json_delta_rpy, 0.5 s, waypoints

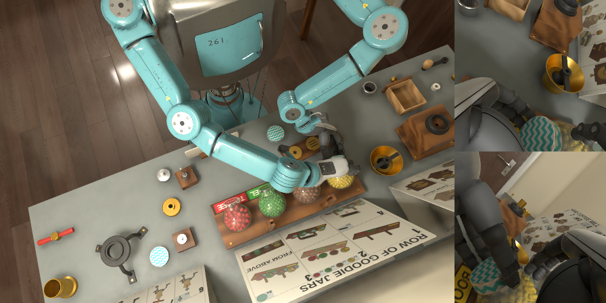R 566 149 933, 8 37 -93, 19 91 38, 51, tips 15 15 125, 20 80 126, 5 82 126. L 522 167 922, 88 0 -47, 30 -78 55, 55, tips 17 -11 124, 21 -82 126, 3 -80 125. Base. Camera 716 -198 1853, -34 8 -94, 37 93 -6

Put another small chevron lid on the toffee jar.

{"right": {"position": {"x": 0.5, "y": 0.4, "z": -1.1}, "rotation": {"roll": -0.2, "pitch": 0.0, "yaw": 0.1}, "grip": 0.72, "thumb": {"thumb_x": 0.0, "thumb_y": -9.5, "thumb_z": 0.0}, "index": {"index_x": 0.8, "index_y": 8.8, "index_z": 0.1}, "middle": {"middle_x": 0.0, "middle_y": 7.1, "middle_z": 0.0}}, "left": {"position": {"x": -40.9, "y": 5.6, "z": 40.0}, "rotation": {"roll": -9.5, "pitch": 2.7, "yaw": 5.1}, "grip": 0.71, "thumb": {"thumb_x": -2.0, "thumb_y": 5.9, "thumb_z": 0.0}, "index": {"index_x": 0.0, "index_y": -6.6, "index_z": -0.9}, "middle": {"middle_x": 1.0, "middle_y": -8.3, "middle_z": -0.7}}}
